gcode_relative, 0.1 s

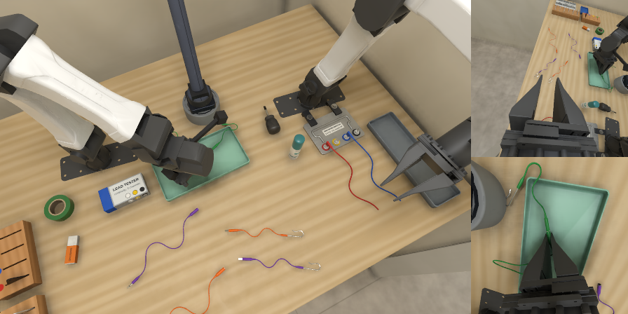R 140 -21 18, -16 29 -94, 87 50 0, 6. L 407 232 253, 19 -82 -55, -98 -21 -3, 26. Camera 466 -37 687, -40 11 -91, 30 95 -2

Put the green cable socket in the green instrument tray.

T1 G91 G1 X0.8 Y1.0 Z0.0 A0.3 B-0.2 C0.0 S20.9
